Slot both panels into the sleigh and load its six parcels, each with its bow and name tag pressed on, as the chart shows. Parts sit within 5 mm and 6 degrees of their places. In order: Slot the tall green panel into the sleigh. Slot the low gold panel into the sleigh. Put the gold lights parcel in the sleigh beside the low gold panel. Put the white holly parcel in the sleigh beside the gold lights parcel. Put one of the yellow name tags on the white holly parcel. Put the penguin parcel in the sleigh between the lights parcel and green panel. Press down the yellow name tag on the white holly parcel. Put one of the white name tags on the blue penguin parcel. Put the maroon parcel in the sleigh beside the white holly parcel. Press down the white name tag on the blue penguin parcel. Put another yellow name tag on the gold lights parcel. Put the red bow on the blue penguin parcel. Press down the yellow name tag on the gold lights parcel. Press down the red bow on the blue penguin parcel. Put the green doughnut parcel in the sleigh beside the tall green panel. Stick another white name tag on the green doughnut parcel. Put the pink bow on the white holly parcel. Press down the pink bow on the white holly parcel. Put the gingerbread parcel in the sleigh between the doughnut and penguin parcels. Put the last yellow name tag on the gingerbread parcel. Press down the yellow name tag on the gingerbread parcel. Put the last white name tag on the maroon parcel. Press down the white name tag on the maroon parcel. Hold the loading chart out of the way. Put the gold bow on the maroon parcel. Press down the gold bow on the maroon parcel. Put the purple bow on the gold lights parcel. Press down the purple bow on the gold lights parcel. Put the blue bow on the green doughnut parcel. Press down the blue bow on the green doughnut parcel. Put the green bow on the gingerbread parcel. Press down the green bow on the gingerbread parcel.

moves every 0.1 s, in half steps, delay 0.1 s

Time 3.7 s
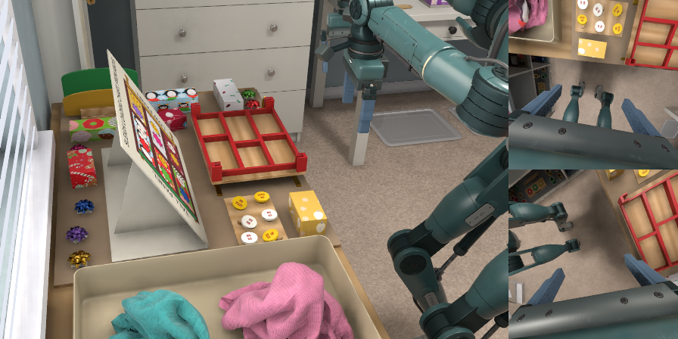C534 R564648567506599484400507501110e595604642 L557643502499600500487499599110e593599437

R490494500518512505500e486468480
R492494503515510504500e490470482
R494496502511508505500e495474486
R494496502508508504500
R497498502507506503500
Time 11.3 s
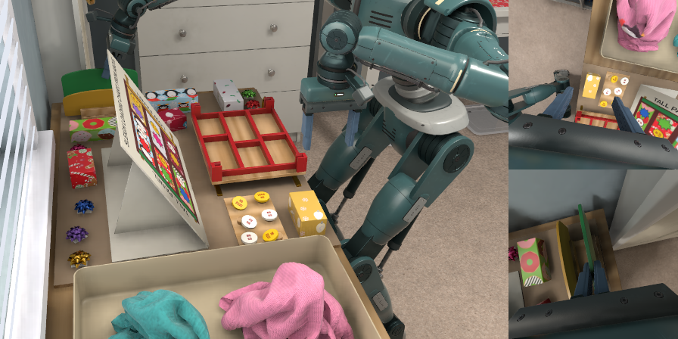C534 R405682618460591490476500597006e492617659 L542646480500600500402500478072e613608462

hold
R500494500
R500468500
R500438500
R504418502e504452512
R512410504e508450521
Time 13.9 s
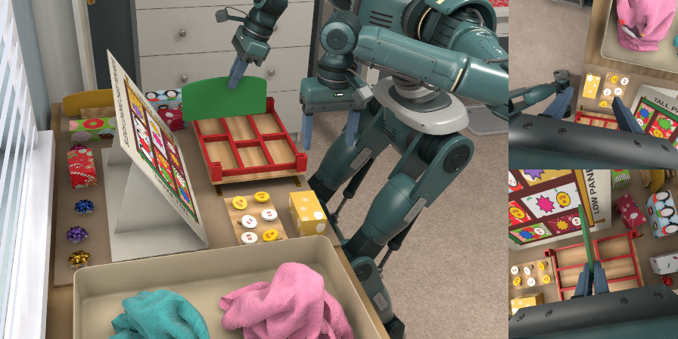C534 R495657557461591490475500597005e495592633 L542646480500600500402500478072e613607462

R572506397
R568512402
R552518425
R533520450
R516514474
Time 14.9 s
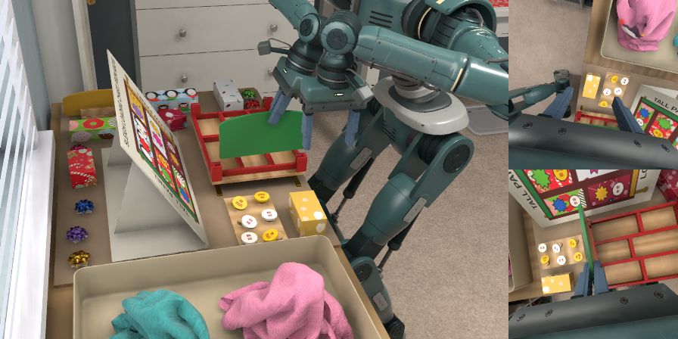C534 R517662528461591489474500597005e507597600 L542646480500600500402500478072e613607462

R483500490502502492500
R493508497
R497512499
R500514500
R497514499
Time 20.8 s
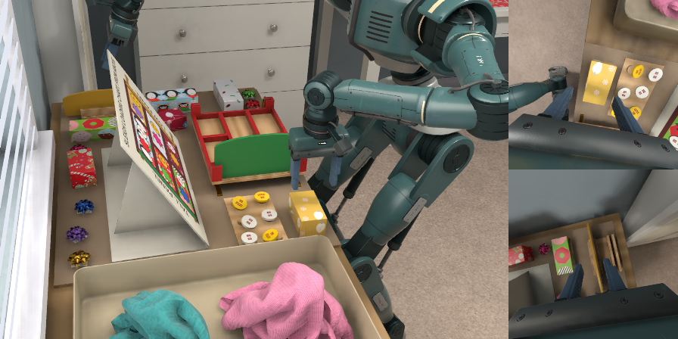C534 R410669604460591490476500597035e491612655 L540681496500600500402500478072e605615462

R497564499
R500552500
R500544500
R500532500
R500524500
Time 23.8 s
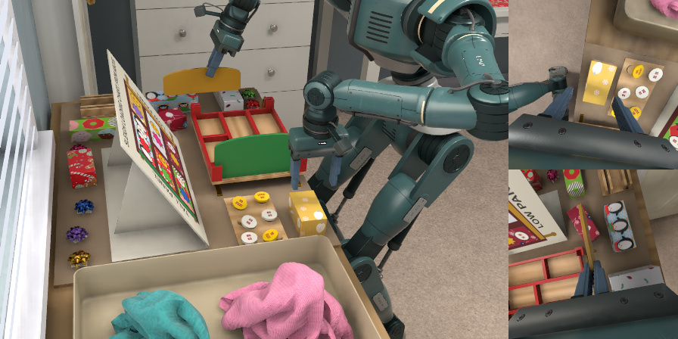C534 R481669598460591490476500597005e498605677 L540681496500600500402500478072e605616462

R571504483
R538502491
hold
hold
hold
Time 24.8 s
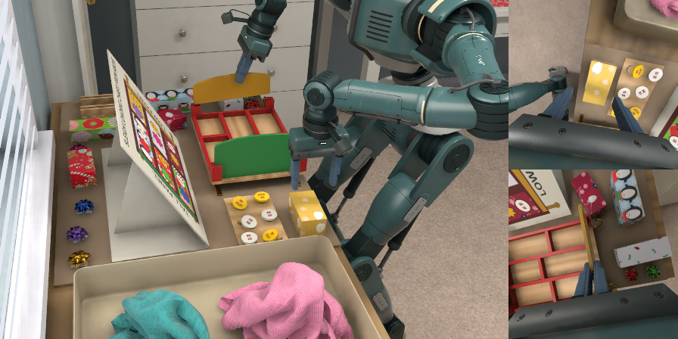C534 R497670594465593492476499597005e495604669 L540681496500600500402500478072e605615462

R499514498
R494514499
R490516500 L497504499
R492522498498500501500 L491528494
R497528499497502507500 L485552489
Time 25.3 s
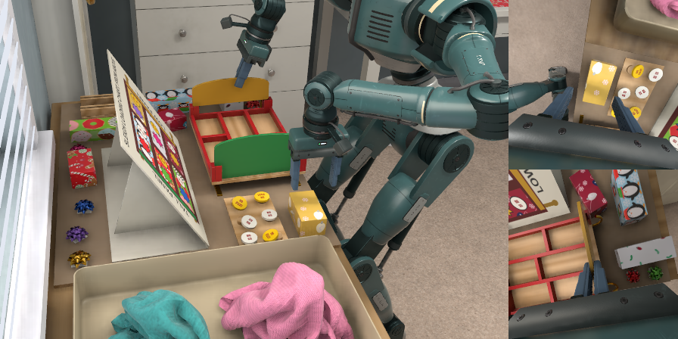C534 R496674594465593492476499597005e495606668 L539682496500600500402500478072e605615462

R499534498497502507500e496512491 L489556491
R500536500498502504500 L492550496
R500532500 L496536498
R500528500500502500500 L499524498
R500532500 L500516500
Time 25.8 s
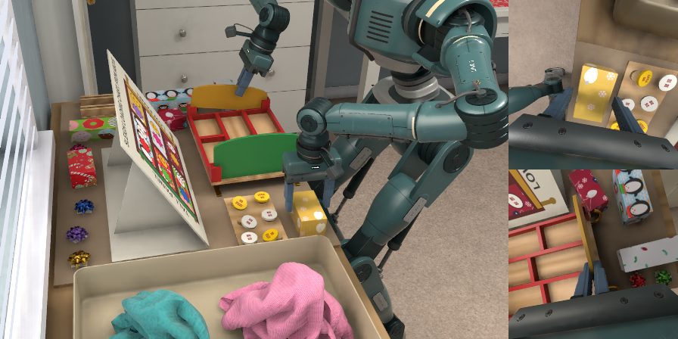C534 R497680594459591490475499597006e494609667 L537695494500600500402500478072e602620462

R500528500 L498508501500502500474
hold
hold
hold
hold
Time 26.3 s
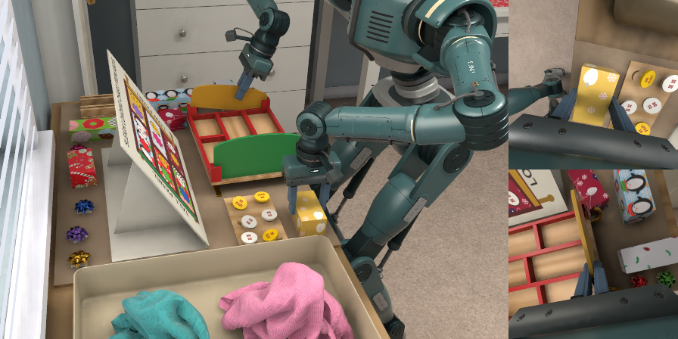C534 R497682594459591490475499597005e494611667 L537696494500600500402500479056e602621462

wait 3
R500508500499502498500
R500498500499500498500
R500490500501500494500
R500482500504500488500
R499480498504500488500
R497482499502500489500 L500502500
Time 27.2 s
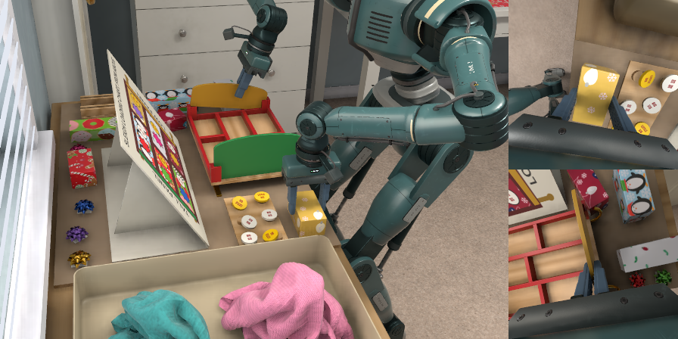C534 R497680594464593491474499597005e494609668 L537696494500600500402500479055e602621462

R497486499502500489500
R499488498502500489500
hold
R499498498501502497500
hold
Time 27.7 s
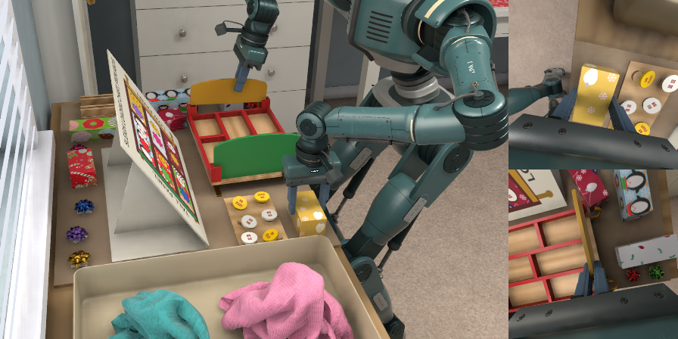C534 R496677594473596494474499597005e495607669 L537696494500600500402500479055e602621462

hold
R503500501
hold
R503504501
R500508500
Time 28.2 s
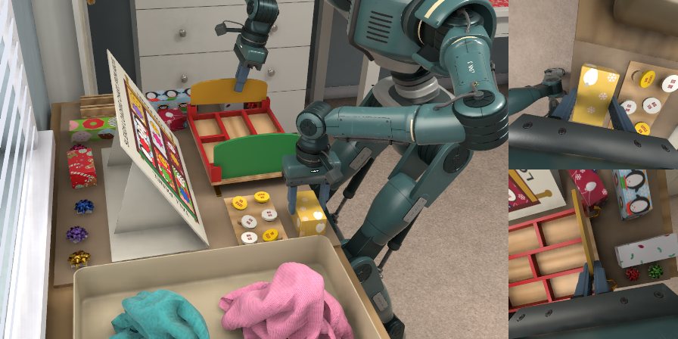C534 R496677594473596494475499597005e495607669 L537696494500600500402500479055e602621462

R500510500499500498500
R499510498
R499514498501500497500
R499518498
R500522500501502497500e498504497
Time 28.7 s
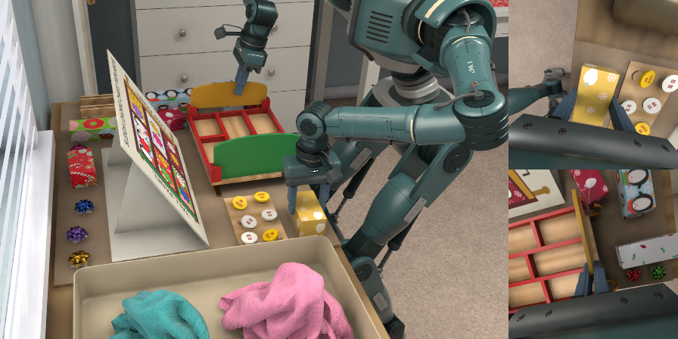C534 R496679594475597494474499597005e494609668 L537696494500600500402500479055e602621462

R500524500
R497522499
R499520498
R500514500
R500510500
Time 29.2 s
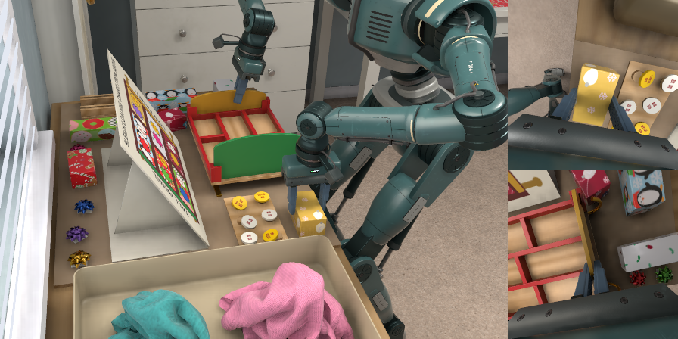C534 R496685594476597495475499597005e494611667 L537696494500600500402500479055e602621462

hold
hold
R500500500
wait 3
R500500500500500500515
hold
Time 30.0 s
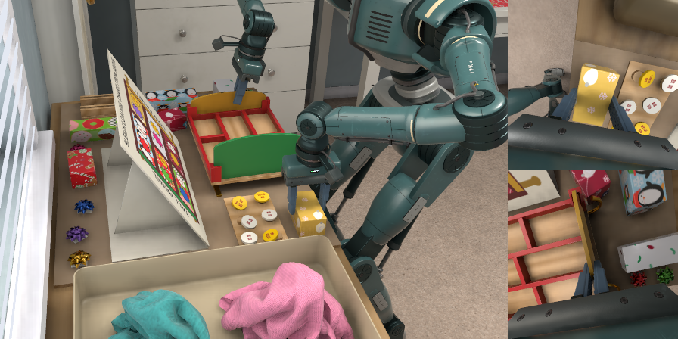C534 R496686594476597495475499597006e494611667 L537696494500600500402500479055e602621462

hold
hold
R500490500500502500500 L500490500
R500462500501510497500 L500460500
R501434502501524494540 L499424498
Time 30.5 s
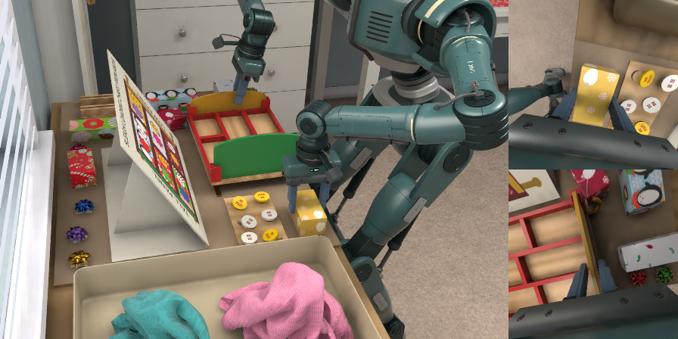C534 R496684594476597495476499597020e494611668 L537695494500600500402500479055e602620462

R502416506500546493540 L500394500
R499422516500566490540e505462504 L498382501
R493456536499576488538e510476522 L495380503
R489494558498582487500 L487392516502498499500
R486522575495590486500 L468414544
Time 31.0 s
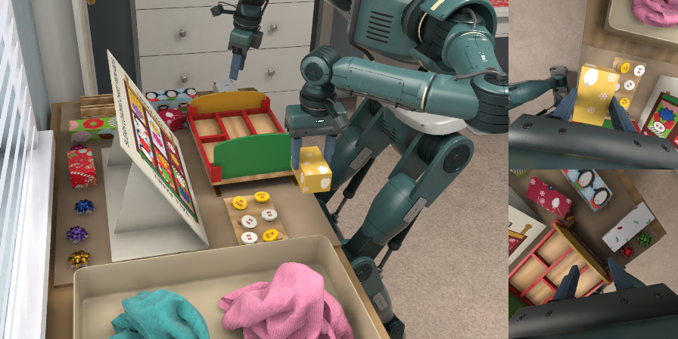C534 R495667600485599505531500595057e496603670 L537665495499600500402499479055e604612462

R485540583492592488500 L447442571e414468520
R483550587490590490500 L432466588499498498500e392472534
R482552583489584491500 L425482598e385478545
R483544567489566495500 L423496602499498503500
R489530544494542499500 L424504601499496503500
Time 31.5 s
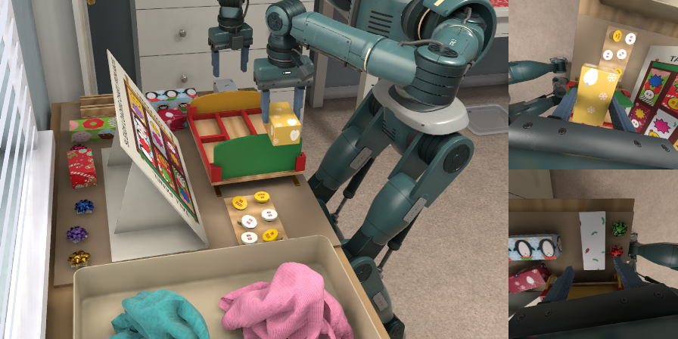C534 R490679623500600502592500540072e507610692 L519653517501600500403501477055e580604469

R495514521499520498500 L423508602
R499504506 L423514602501498502500
L424518601501498502500
L425522598501498502500
L425528598501498502500
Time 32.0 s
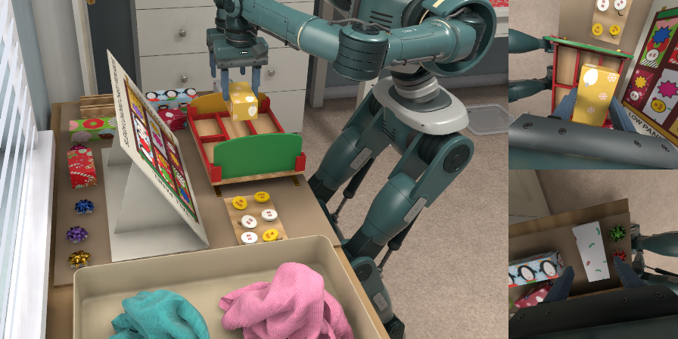C534 R490682627501600500596499527072e511613697 L498656545501600500403501474055e553604490

L427536595499498503500
L432550591499496503500
L443560576
L461562546
L479548519501498502500
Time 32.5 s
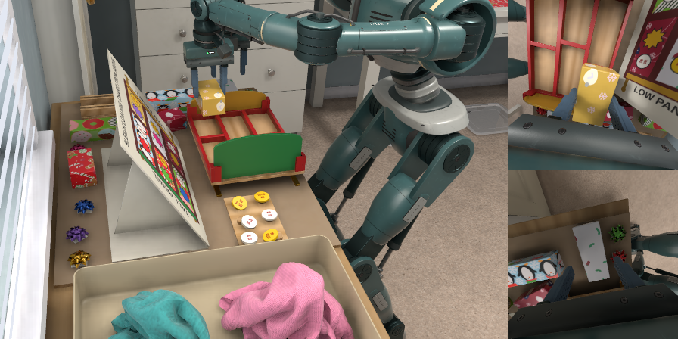C534 R489682627501600500596499528072e511613697 L480669569501600500404501472055e537611519

L492526503
hold
hold
hold
R500524500 L502520506500502500500
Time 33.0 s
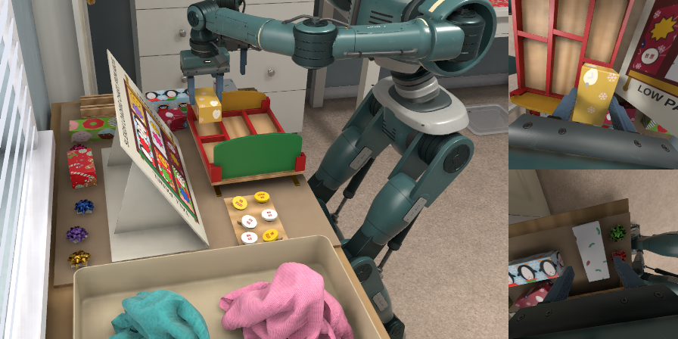C534 R490682627501600500596499528072e511613697 L478674570500600500404500471055e536615523

R500546500498500501500 L505540514
R501548502 L504542512499502503500
R501542502 L501536504
R500536500 L500532500
R500530500e494500495 L500526500
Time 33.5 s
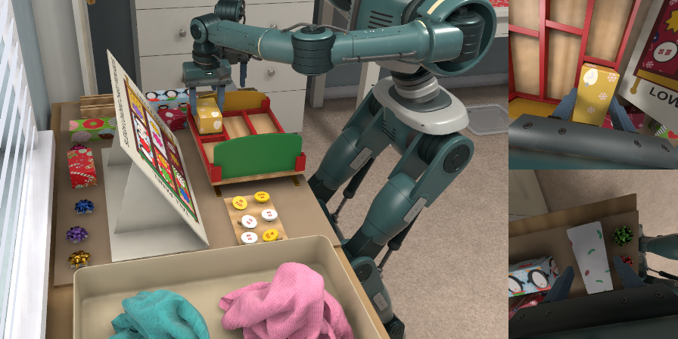C534 R490692627500600500596500528072e510616696 L479683572499600500404499473055e536619524

R500522500e495502493 L500518500
R500514500e497504495 L501514502
R500510500 L501510502
R498504501500500500474 L500506500502500499510
R500502500 L500504500500500500506
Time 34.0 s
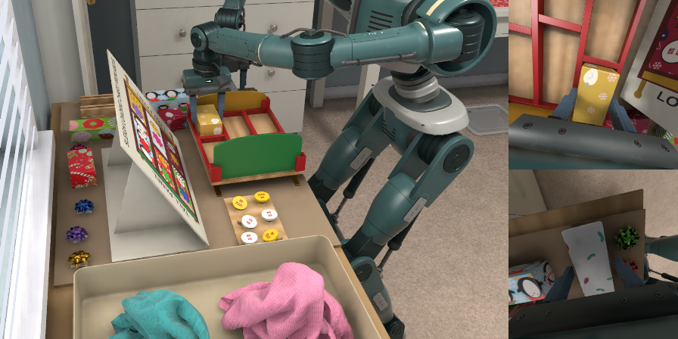C534 R489697627500600500596500528072e509617695 L479687573499600500404499473056e536622525

hold
L500498500500500500500
hold
hold
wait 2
R500470500500492500500 L500470500497496499500
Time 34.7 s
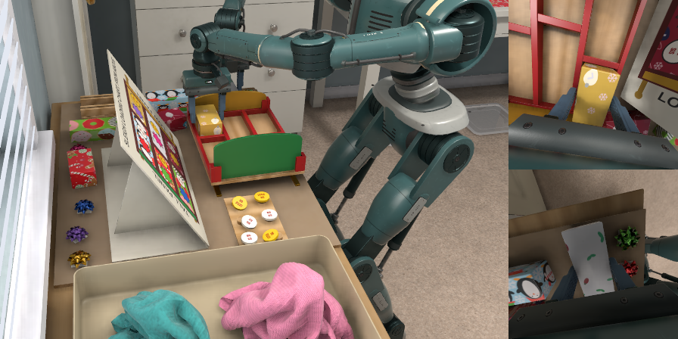C534 R489698627500600500596500528055e509617695 L479688573499600500404499473061e536622525

R500438500500482500500 L501440497497492499484
R501412497501460502500 L503420493496484498500
R503402491501436502500 L506416484493476497500
R514406468500422500500 L516430453491470497500
R526420446500416500500e473466468 L531452418488466494500
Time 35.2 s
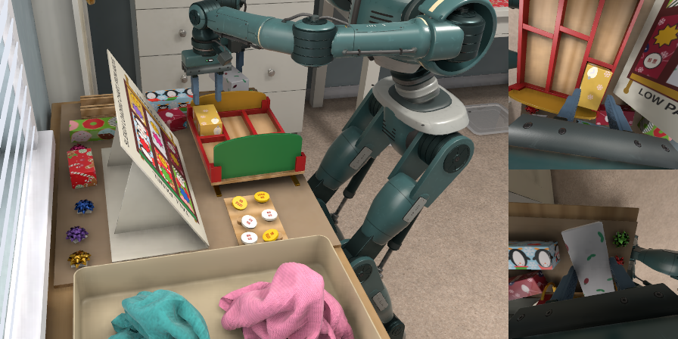C534 R490680626500600500583500556055e511612697 L479672571501600497408499461045e536613524

R534432426500412500500e458464444 L539470395490464492500
R538438415500412500500e453466428 L542480386490462492500
R543444407500412500500e452466417 L544488382490464492500e538482415
R543448404499412498500e455468407 L546494383492466491500e541484423
R539452402499414498500e462470402 L547498382493466490500
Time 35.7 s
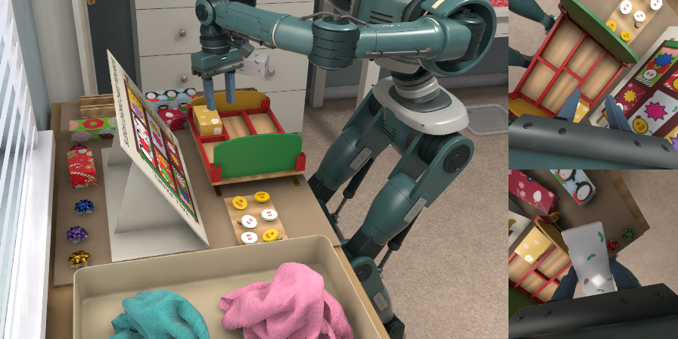C534 R500661605500600500513500599055e500602680 L490663543509599489426499432045e544606503

R533454404498414501500e470472401 L546500383493466490500
R521458408498412501500e478480406 L546504383492464488500
R507464415498414501500e485490415 L545508386492464488500
R482480435497422499500e492498435 L545514386494464487500
R461500454500428500500 L546524388494462487500
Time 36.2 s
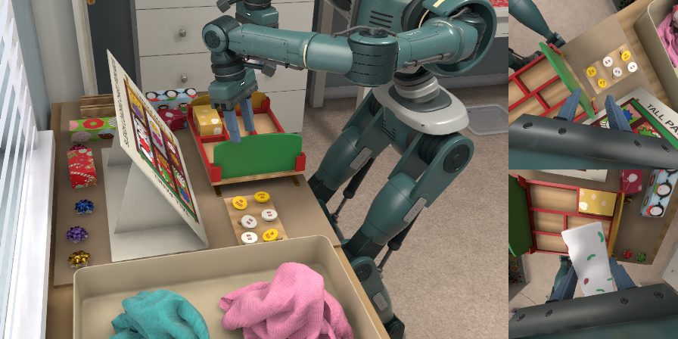C534 R508648580500600500435500576055e493596653 L504664511523597488454500411045e558605484

R455532470498426501500 L544538394494458487500
R460564481498420501500 L541552401495458486500
R473588492498416501500 L535572420497458485500
R485596496498418501500 L527586440498458487500
R492582498500434500500 L516580467499468491500
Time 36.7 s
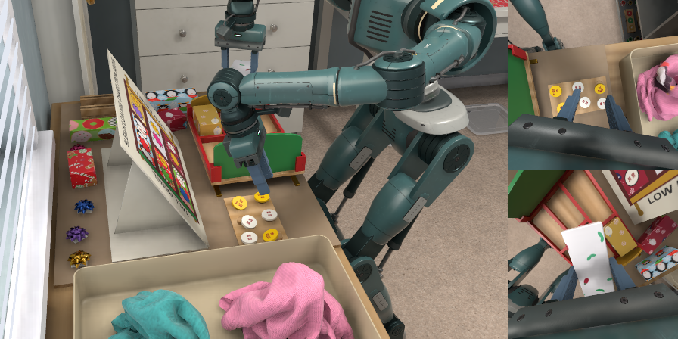C534 R498660571500600500401500511055e491605646 L516676483538592497492500400045e568612475

R497560499500452500500 L508560487500480493500
R501532502498474501500 L502532496499490496500
R501510502 L500510500
hold
hold
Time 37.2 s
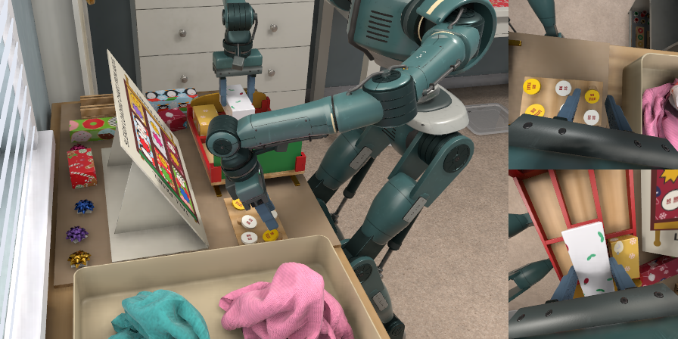C534 R497674571500600500404500473055e491613646 L518690478544590504510500400045e566620477

R501518504 L498516497501500504500
R502538510 L497532495500500507500
R503544508 L499536496499502506500
R501538504 L501530497
R501532502 L500524500
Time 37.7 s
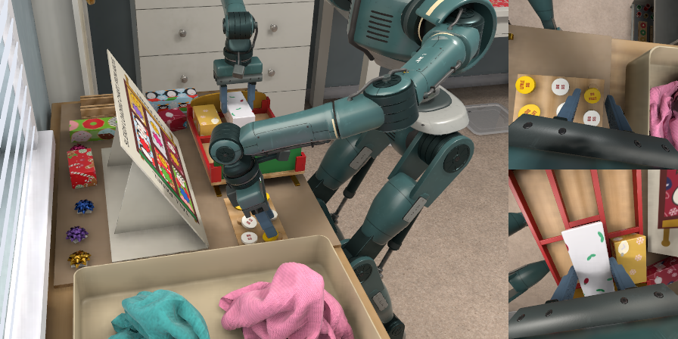C534 R497681573500600500404500473055e491616647 L518695478541591504509500400045e567622476

R500524500 L501520502
R500518500 L500516500
R500514500 L500512500
R500508500 L498506501
R500504500500498500510 L500504500500500500484
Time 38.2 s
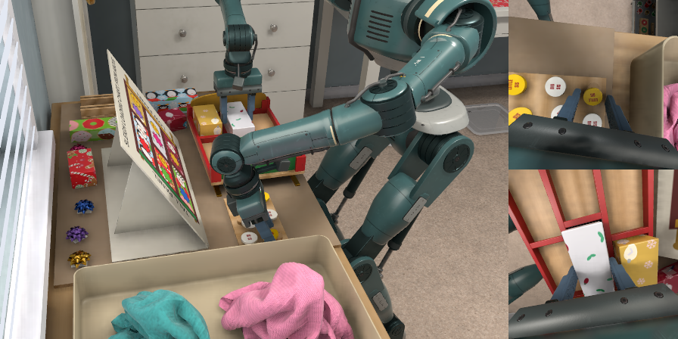C534 R497688573500600500404500474055e491620646 L518701477540591504509500400045e566625477

R500502500500498500506
R500502500
hold
hold
L500500500500498500496
hold
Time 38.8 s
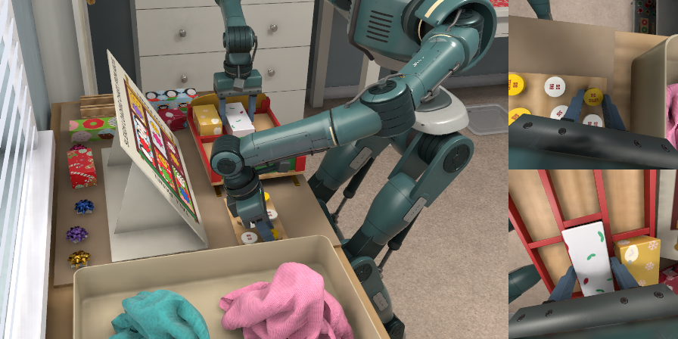C534 R497689573500600500404500473061e491620646 L518701477540591504509500400033e566625478

hold
R500470500502506499500e498478501 L500466500
R498442501502516499511e498464504 L500430500
R490436510500530500500 L498400501
R474444523500544500500 L498384501500500500500
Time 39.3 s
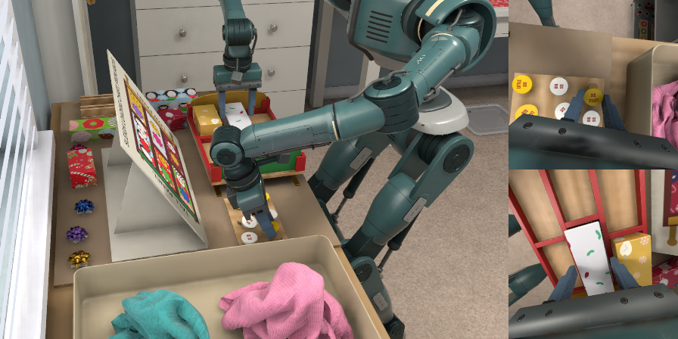C534 R497682573500600500402500478064e491616647 L518694477540592504510500400033e568621476

R450460547500560500500 L497392509
R426480568500570500500 L497418524501502502500e503458498
R412492580500572500500 L488446560499502506500e498466504
R409498583500572500500 L480466594498502508500
R408504585500572500500 L476480616500502510500
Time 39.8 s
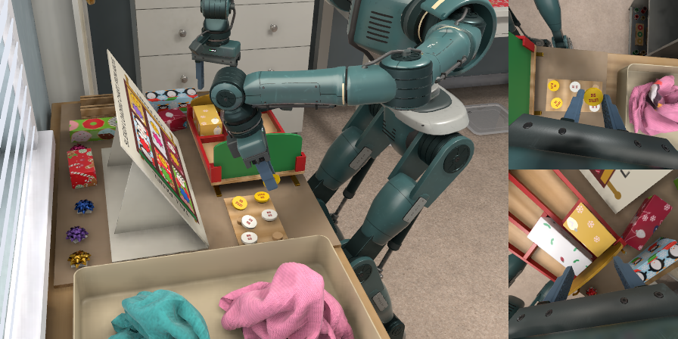C534 R481673587500600500406500535072e492612661 L516669484537593503509500400033e570609474

R410508584500572500500 L475486625501502512500
R410514582502574499500 L474490628500504514500
R417520577503572501500 L475490629500504514500
R438528558501560502500 L476492626502502513500
R460532537501546502500e502504506 L475494629502502513500
